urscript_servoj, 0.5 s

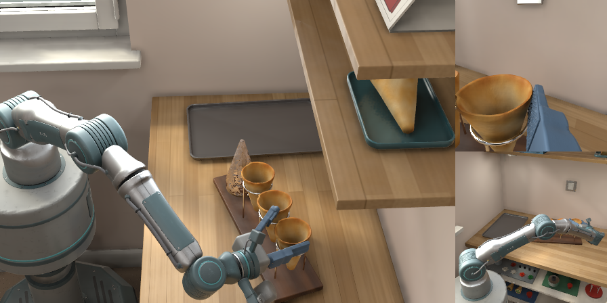R joints 64 62 56 88 74 76, 591 -601 160, 96 22 -16, 18 -96 -23, 90. Torso joints 125. Base. Camera 149 -1480 1291, 22 72 -66, 96 -29 0
servoj([1.1147, 1.0859, 0.9763, 1.5347, 1.2922, 1.3315])
rq_move(0)
set_torso([0.125])
set_base([0.000, 0.000, 0.0000])

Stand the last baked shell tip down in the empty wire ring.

servoj([1.1245, 1.0943, 0.9408, 1.5227, 1.3025, 1.3599])
